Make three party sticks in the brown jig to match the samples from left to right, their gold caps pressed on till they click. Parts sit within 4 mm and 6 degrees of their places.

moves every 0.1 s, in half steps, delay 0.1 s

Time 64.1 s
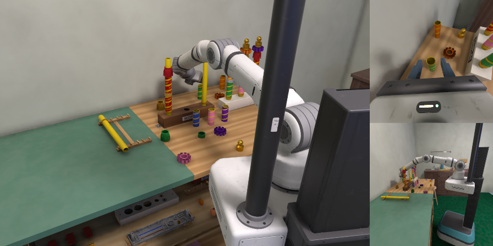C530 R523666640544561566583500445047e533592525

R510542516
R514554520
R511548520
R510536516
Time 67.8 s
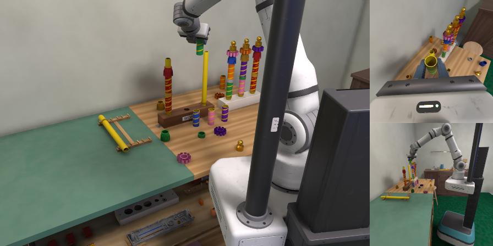C530 R519598584532561572592500460028e548522473

hold
hold
hold
R500502500
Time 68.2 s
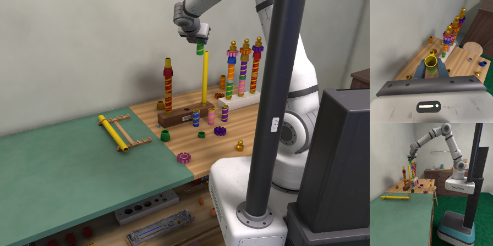C530 R519598584532561573592500460028e548522473

hold
R500502503
R503502509
R508504520
R519506540
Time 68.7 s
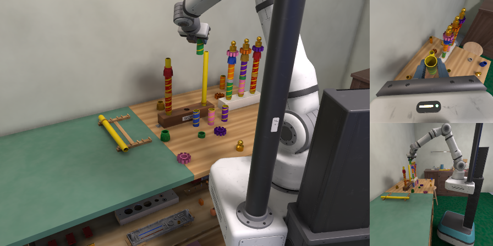C530 R519598585532561573592500460028e547522474

R526508558
R530508568
R530508566
R523504550
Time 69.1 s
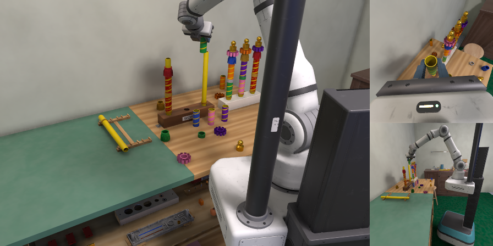C530 R523599595532561572591500460028e548525480

R514504531
R504508513
R501512504
R500516500
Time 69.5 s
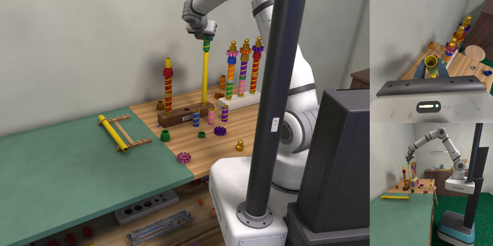C530 R527600603532561573592500460028e548528485

R501518499
hold
R499506499
hold
